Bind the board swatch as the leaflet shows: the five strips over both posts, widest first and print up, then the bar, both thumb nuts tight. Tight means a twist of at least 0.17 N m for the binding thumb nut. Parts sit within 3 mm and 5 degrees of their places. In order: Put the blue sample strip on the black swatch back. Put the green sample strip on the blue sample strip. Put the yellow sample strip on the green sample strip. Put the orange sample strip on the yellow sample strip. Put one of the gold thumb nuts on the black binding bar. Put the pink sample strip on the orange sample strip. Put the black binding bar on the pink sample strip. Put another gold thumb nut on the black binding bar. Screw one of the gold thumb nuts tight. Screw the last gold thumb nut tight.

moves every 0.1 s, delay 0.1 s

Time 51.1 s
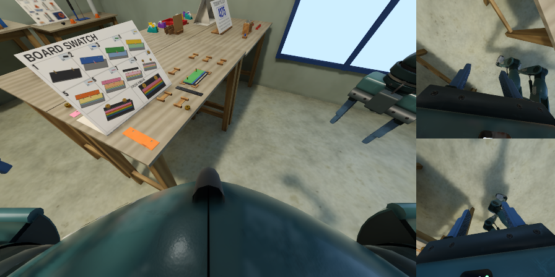C551 R590568312500600500553500415070e631529251 L373573285500600499599500516064e367546216 E500552

B494532470
B494534468
B494536467
B494537466
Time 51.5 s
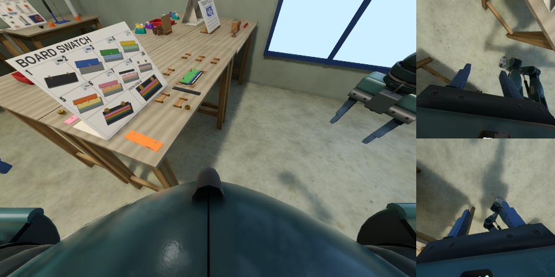C551 R590568312500600500553500415070e631529251 L373573285500600499599500516064e367546216 E500552

B493537465
B493538464
B493539463
B494540463
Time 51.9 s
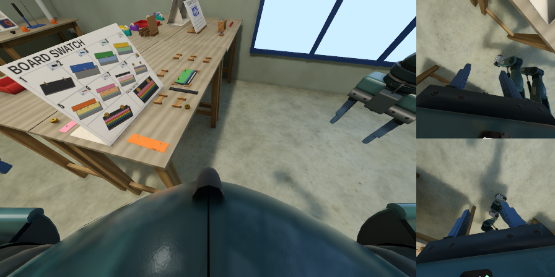C551 R590568312500600500553500415070e631529251 L373573285500600499599500516064e366546216 E500552

B494540463
B493541461
B493541461
B493541462
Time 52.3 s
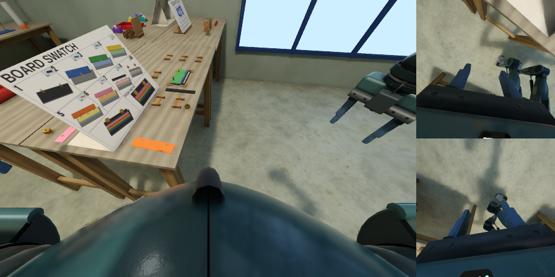C551 R590568312500600500553500415070e631529251 L373573285500600499599500516064e367546216 E500552

B493541462
B493540462
B493540463
B493539463
